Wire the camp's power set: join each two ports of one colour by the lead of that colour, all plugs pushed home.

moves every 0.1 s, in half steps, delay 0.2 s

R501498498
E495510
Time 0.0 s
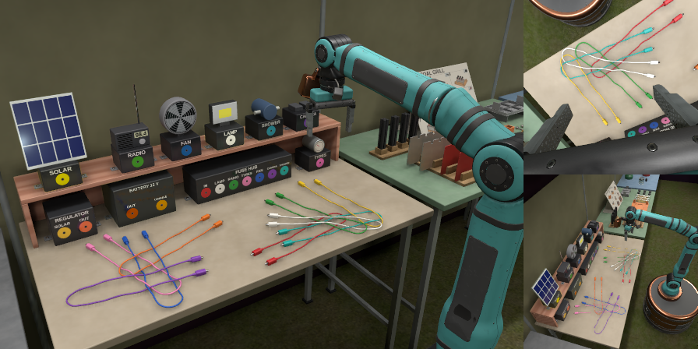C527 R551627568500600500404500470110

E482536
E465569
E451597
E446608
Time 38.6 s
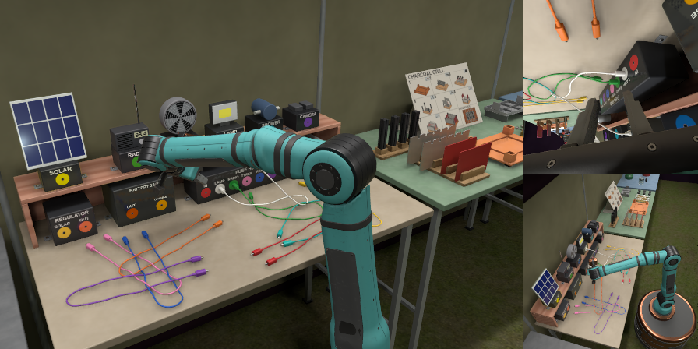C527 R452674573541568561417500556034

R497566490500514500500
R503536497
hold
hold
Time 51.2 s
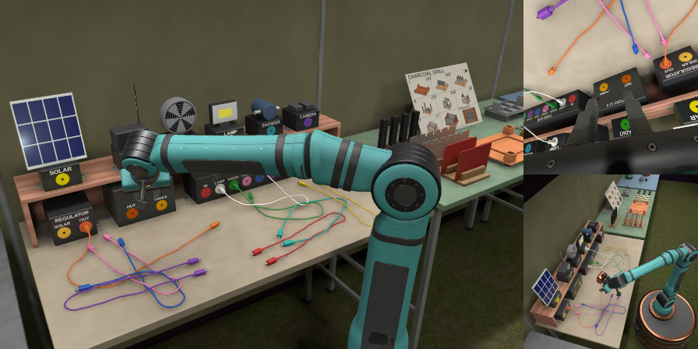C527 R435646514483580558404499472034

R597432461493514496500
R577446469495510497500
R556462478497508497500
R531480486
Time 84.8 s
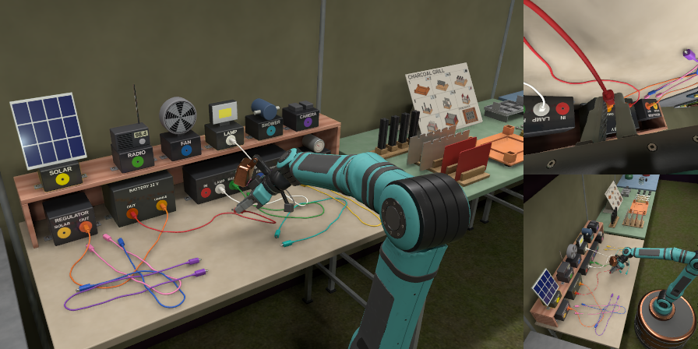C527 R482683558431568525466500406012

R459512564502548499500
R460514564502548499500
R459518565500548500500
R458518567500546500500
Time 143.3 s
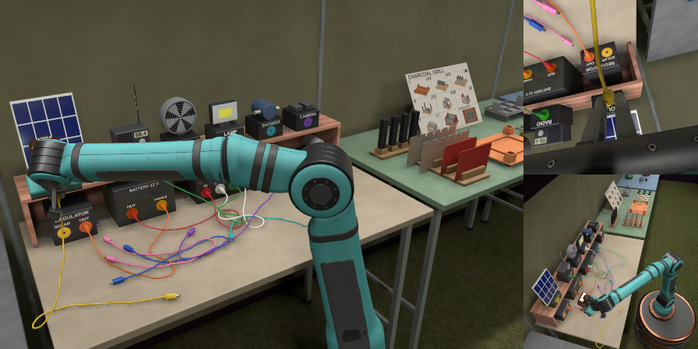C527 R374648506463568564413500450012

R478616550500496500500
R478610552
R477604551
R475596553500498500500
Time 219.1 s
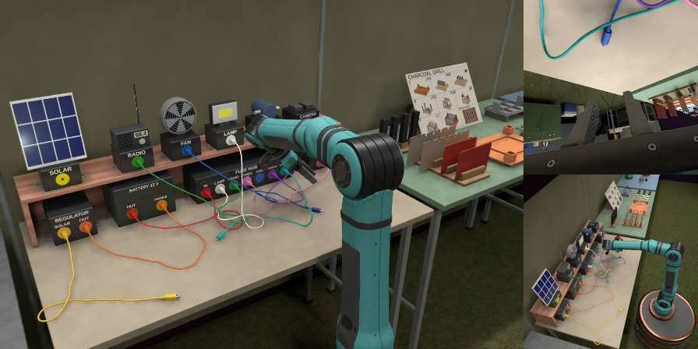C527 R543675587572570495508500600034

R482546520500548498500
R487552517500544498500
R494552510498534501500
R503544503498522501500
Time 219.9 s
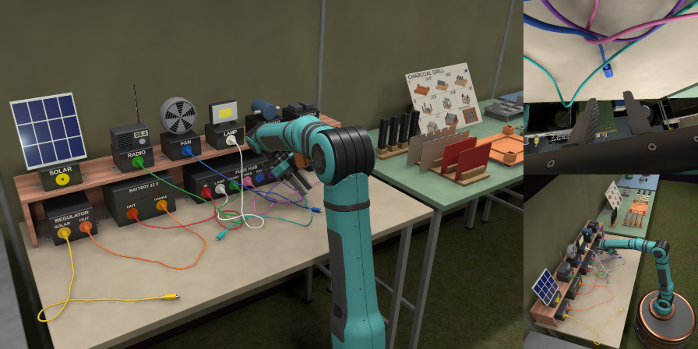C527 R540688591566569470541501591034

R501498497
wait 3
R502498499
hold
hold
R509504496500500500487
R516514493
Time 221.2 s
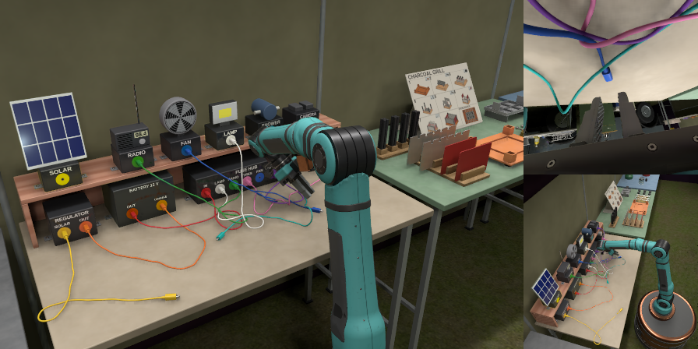C527 R545694589566569470541500591021

R518544492
R509534496
R504520498
R501508497
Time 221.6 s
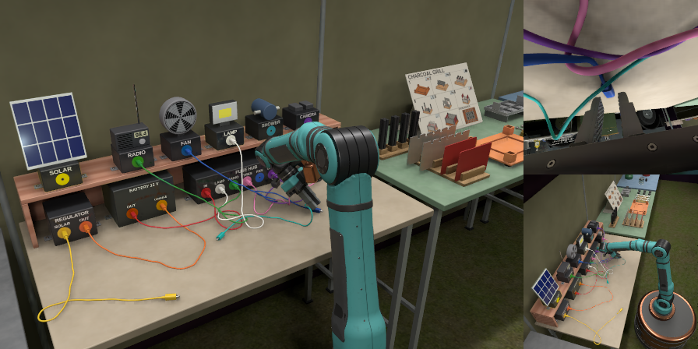C527 R548701588565570470542500591021

hold
R499498498500500500479
hold
hold
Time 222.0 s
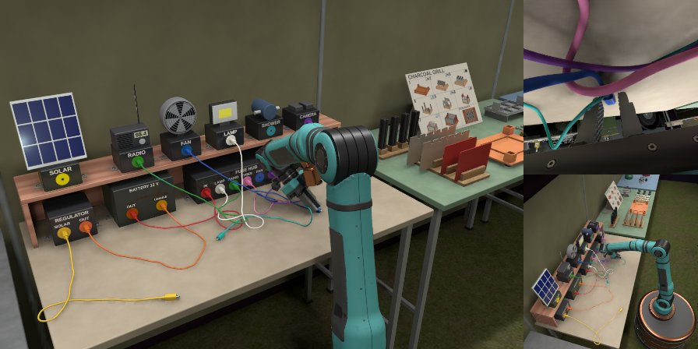C527 R548702587565570470542500591013

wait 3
R501482497
R501464497500498500500
R499436498500492500500
R496416500500484500500
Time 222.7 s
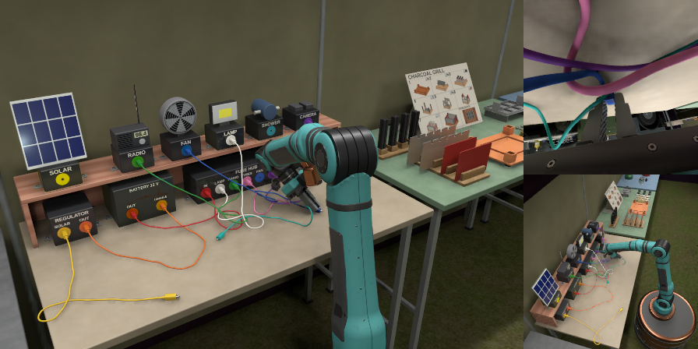C527 R548701588565569470542500591012

R493410503500472500500
R489418505500464500500
R489432504500458500500
R487442506502454499500
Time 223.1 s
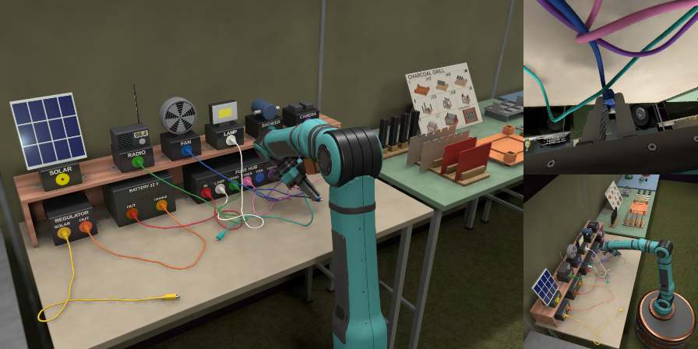C527 R547687588569570479529500596012

R487450505502452500500
R485454507502450500500
R484460505500450500500
R484462506500450500500
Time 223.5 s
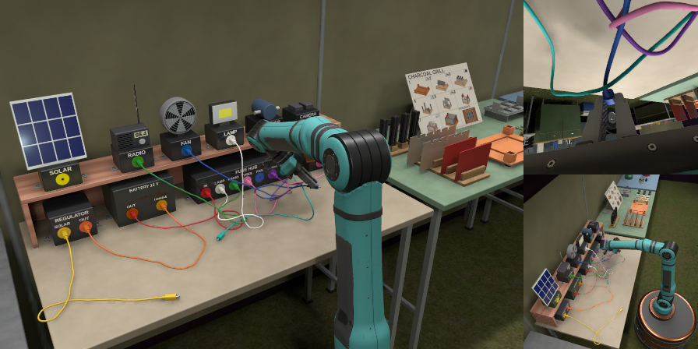C527 R545679589572570496506500600012

R484466507500450500500
R483470510500450500500
R482474511500450500500
R480476511502450501500
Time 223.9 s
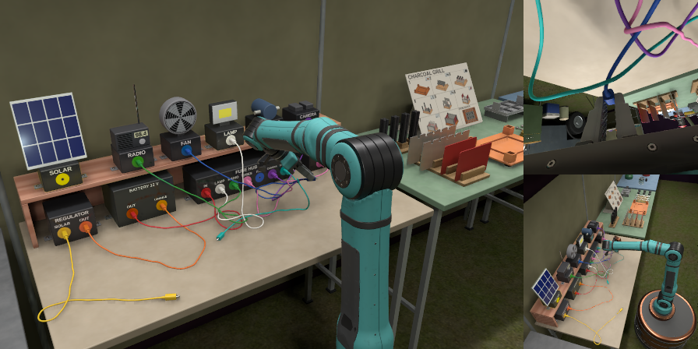C527 R542673591570569517476500597012

R479478512501450503500
R478482510501450503500
R477488513502450501500
R477490514500450500500
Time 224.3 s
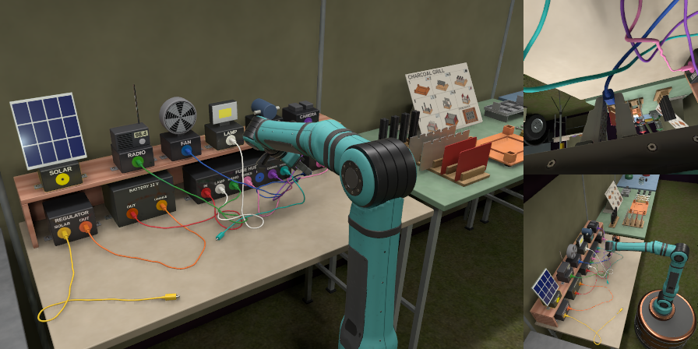C527 R538669593562570536450500586012

R476494515500450500500
R476498516500448500500
R476500516501448501500
R475506517501450502500
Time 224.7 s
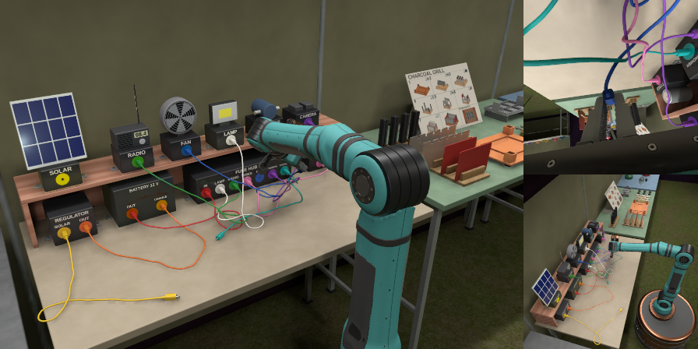C527 R534668596549570552427501568012

R473508517501450502500
R474512519501450502500
R472516519501450502500
R471518519501450502500
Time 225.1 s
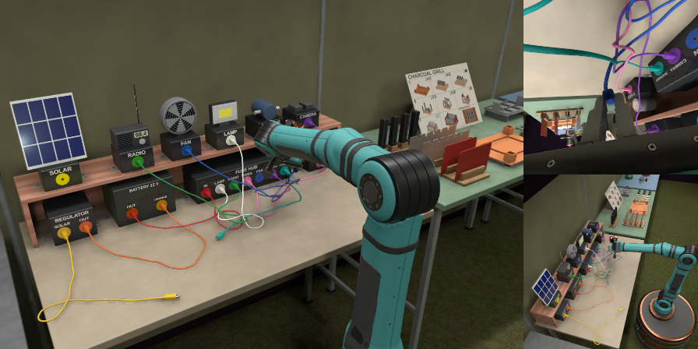C527 R530669599532570565410500544012

R471522521501450502500
R470526521500450500500
R470528522500450500500
R469532524498450500500
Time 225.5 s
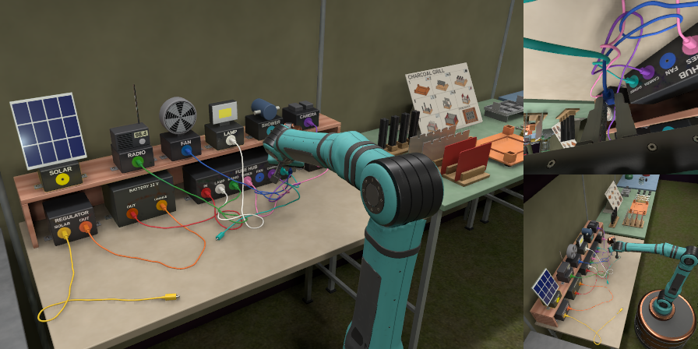C527 R524674603509570571401500512012

R469536523500450502500
R467540525500450502500
R467540527500452502500
R466538531500452500500
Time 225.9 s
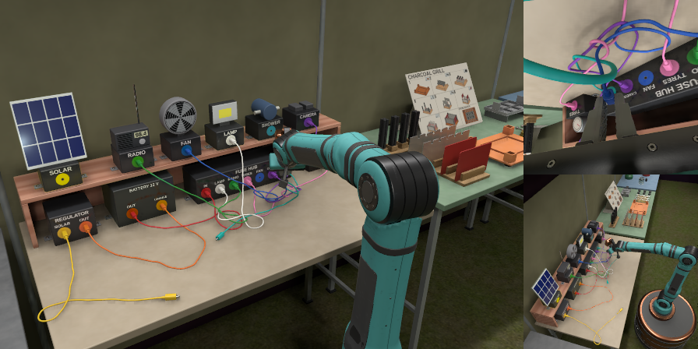C527 R519680607488570570402500483012

R462538538502454500500
R459540543502458501500
R453540552502464501500
R452540559500472500500
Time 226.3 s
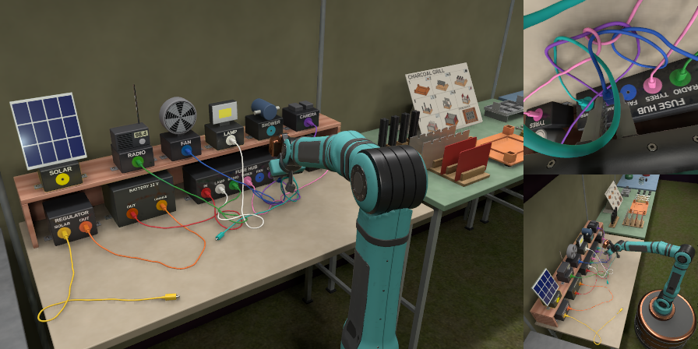C527 R513686612471570565408500460012

R458530557
R466520545
R481508526502498501500
hold
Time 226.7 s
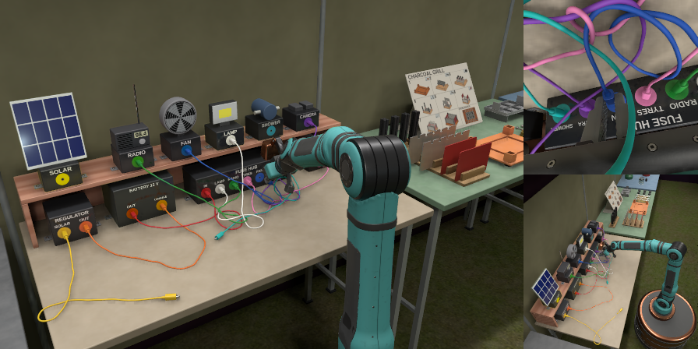C527 R505693623462571560415500447012

hold
hold
R493500507
R488500516
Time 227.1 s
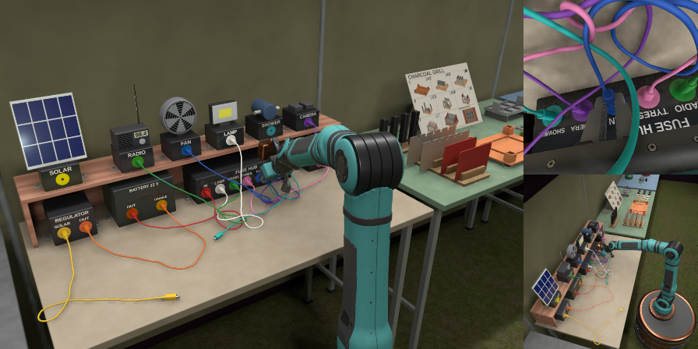C527 R504694625462570560416500446012

R484500521500498500500
R484498521
R485496519502498501500
R484498521503500502500
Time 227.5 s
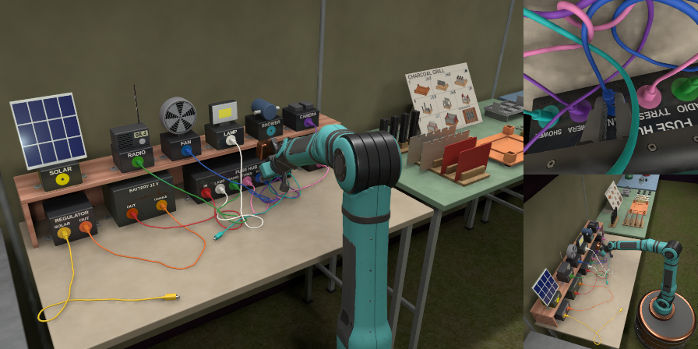C527 R502694628461570560416500446012

R484500525507500504500
R482502529507500504500
R484504525507500504500
R484504525
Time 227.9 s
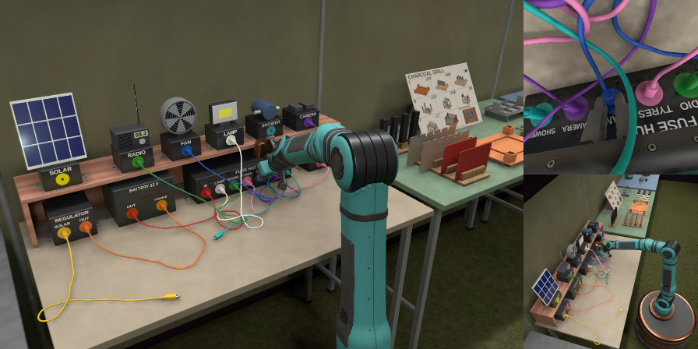C527 R501694630461569560416500446012

hold
R485504523
R490502515505502503500
R496500507502502501500
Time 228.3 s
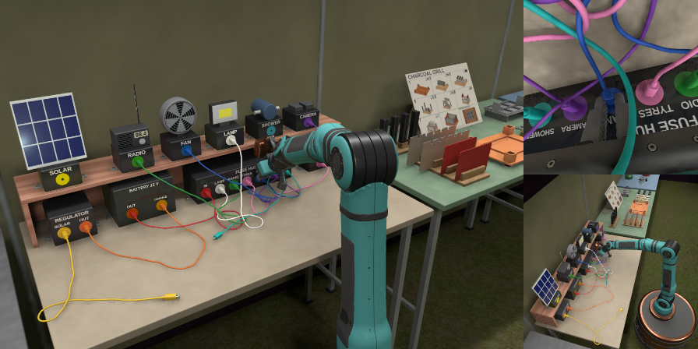C527 R501694630460570560416499446012

R499498502
R499498497501500498500
R499498497
hold
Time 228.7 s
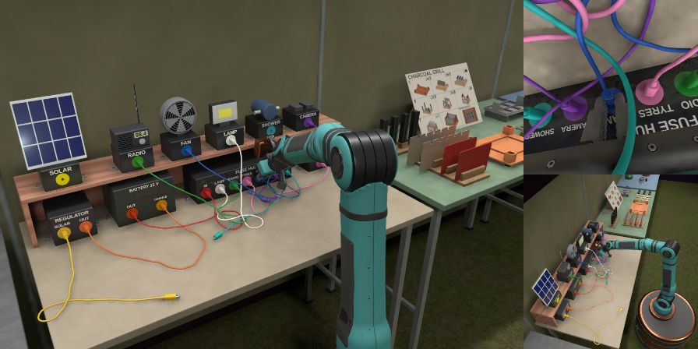C527 R501694630461570560416499446012

hold
hold
R501498498500500500516
hold
hold
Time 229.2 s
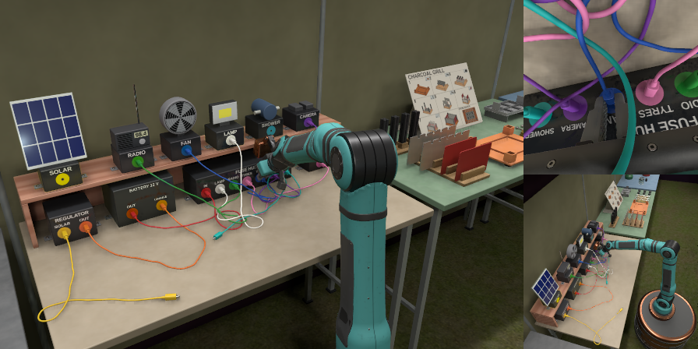C527 R501694630461570560416500446012

hold
R503492492
R509484482
R517470466
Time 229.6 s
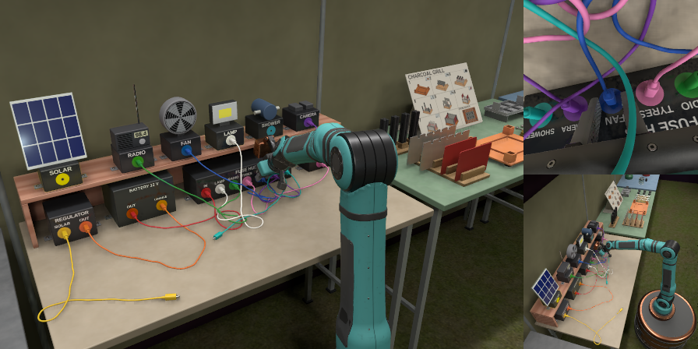C527 R501694629461570560416500446028

R526456445500496500500
R529444429498492499500
R530436417497488498500
R527432412495484497506
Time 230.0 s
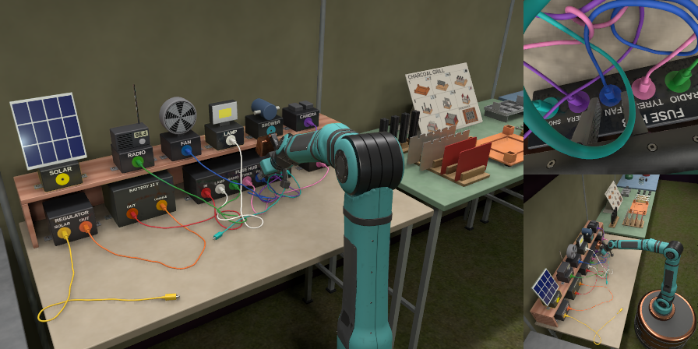C527 R504688622460570559417500444028

R525428408495480497500
R524428403494478495500
R522426400494476495500
R521424397494476495500
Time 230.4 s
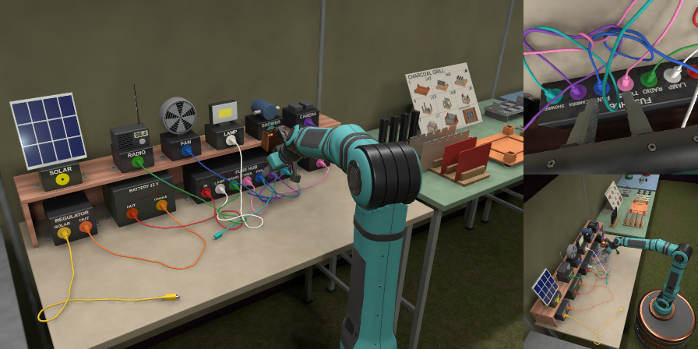C527 R509675605455573552424500435034

R521422395494474495500
R520418392494472494500
R520418389493472493500
R519416386493470493500
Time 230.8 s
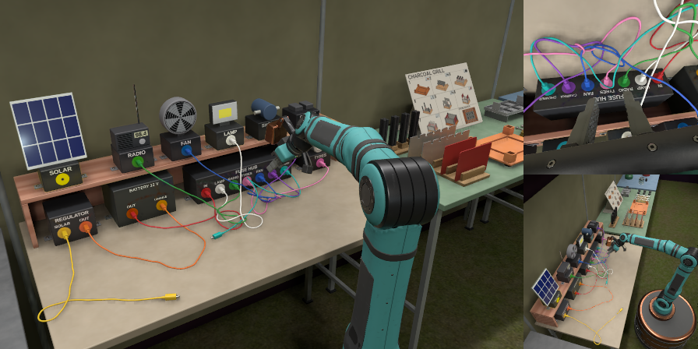C527 R513662587450576542435500424034

R520416385494470492500
R521414384494470492500
R520414384494470492500
R519416387495470492500
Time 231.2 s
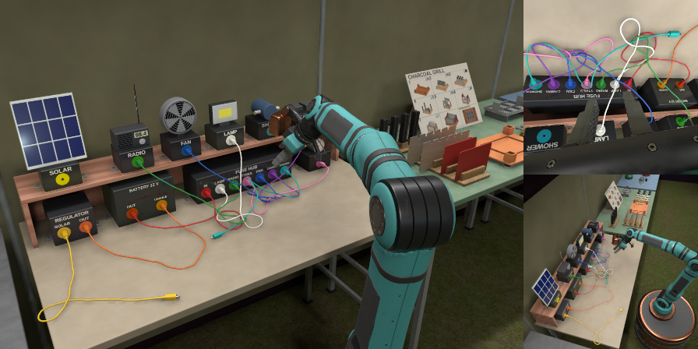C527 R516648568448579531449500414034

R519420391496470493500
R517430406495474494500
R513446428496480495500
R508466456497488497500
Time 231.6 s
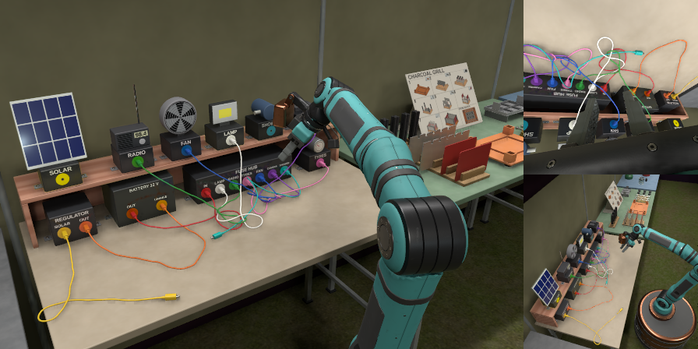C527 R519636552447582522462500407034

R502482478
hold
hold
R501498497
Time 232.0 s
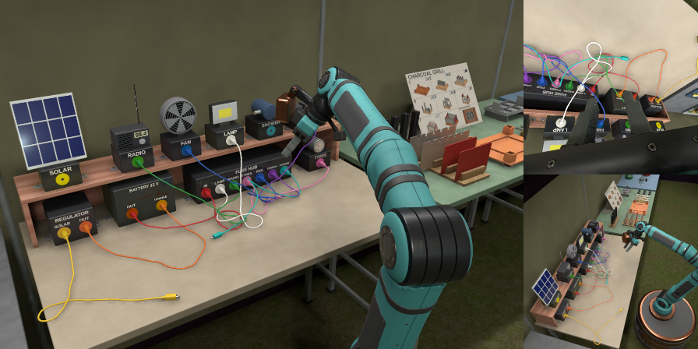C527 R520632547447583518467500406034

hold
R499500498500498500500
R494506500500494500500
R485514501501490502500
R472530505501480504500
R458544507502470506500
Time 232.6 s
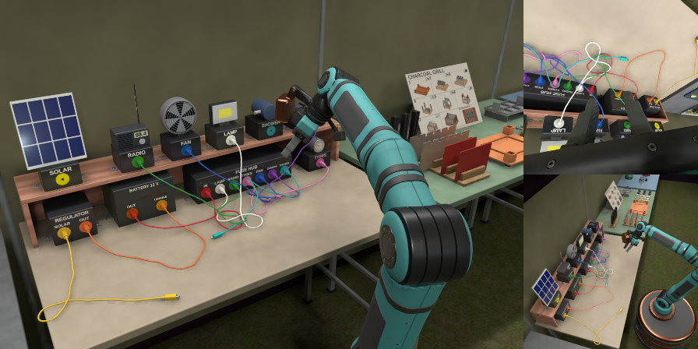C527 R519633547446583517470499405034

R445558512502462508500
R437566513502458510500
R435570513502456510500
R435568511501456510500
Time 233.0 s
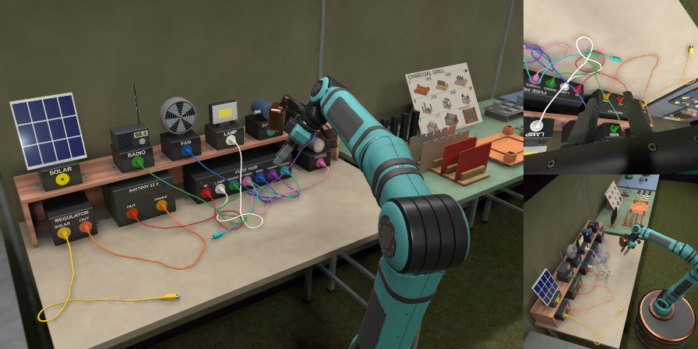C527 R509644549440580505492500400034

R436568511498456510500
R436568513498456510500
R437568513497456510500
R435568514499456510500
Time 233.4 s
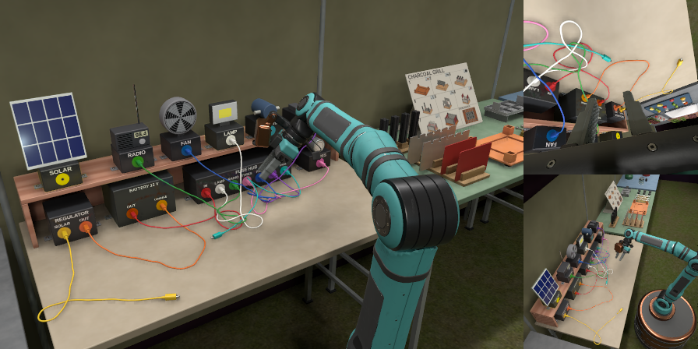C527 R500655551437577490515500401034

R436570513498454510500
R434570512497454510500
R434574512495454509500
R434578510494456508500
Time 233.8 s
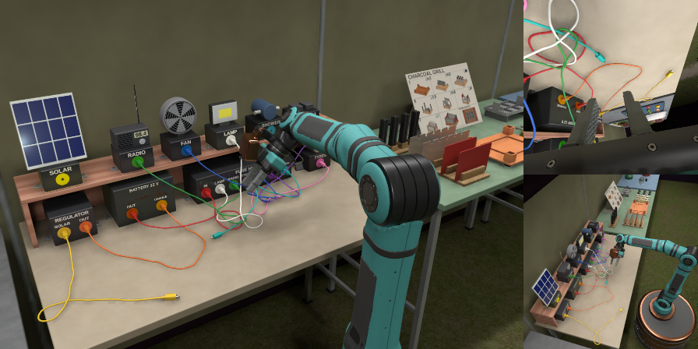C527 R487668554438573470544500410034

R437584508495460509500
R442584502496466507500
R456570496497478505500
R472552494498488503500
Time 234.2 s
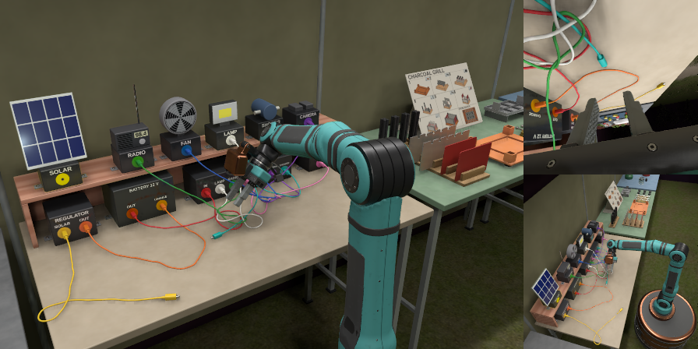C527 R477681556443570456561500421034

R488528493
hold
hold
hold
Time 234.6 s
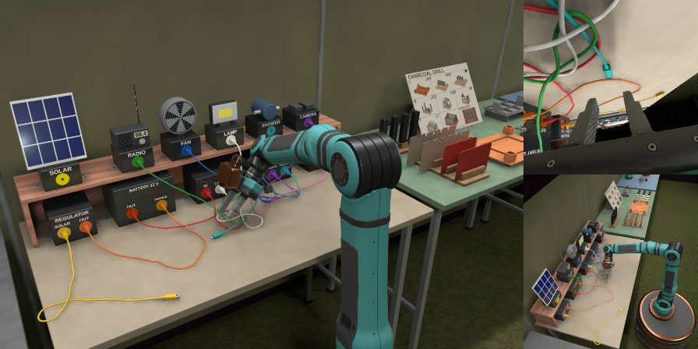C527 R474688555445568452566500424034

R497504495
R491514489
R480530480499500502500
R473546474499502502500
R471554475
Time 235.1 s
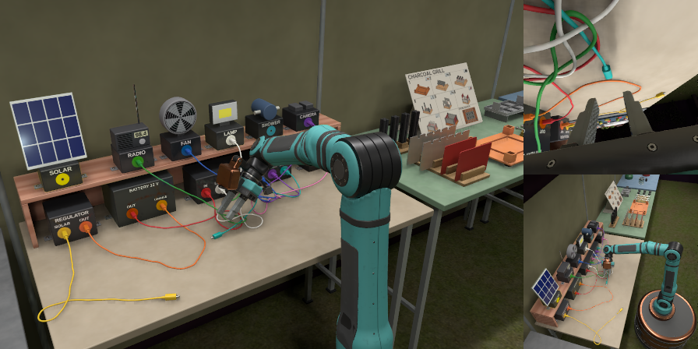C527 R472690553445568452566500424034

R477554478499502502500
R488544487
R495534493
R500518497
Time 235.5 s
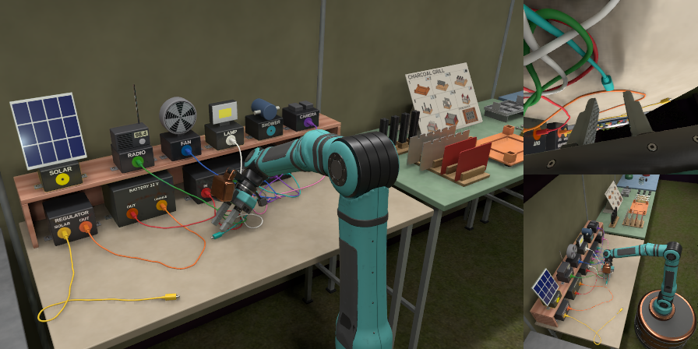C527 R468700550444567452565500424034

hold
R501500498
R501498498500500500466
hold
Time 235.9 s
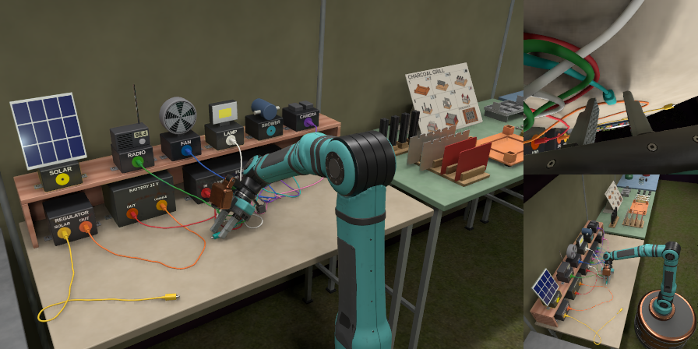C527 R468702550444567452565500424034

hold
hold
hold
hold
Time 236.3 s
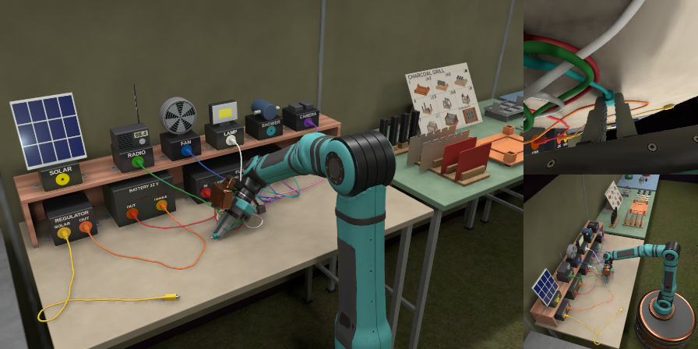C527 R468702550444567452565500424012

R501484498
R503466500
R506440505500504500500
R511418515500510500500
R520406530500518500500
R530400542500526500500
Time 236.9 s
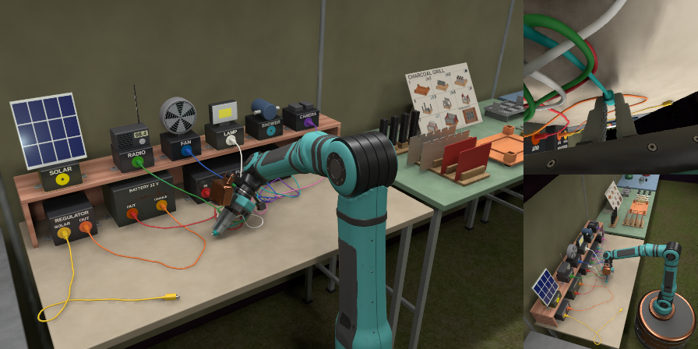C527 R468696550443567453564500423012

R537400554500534500500
R544402563500540500500
R546406569502544501500
R551410574502546501500
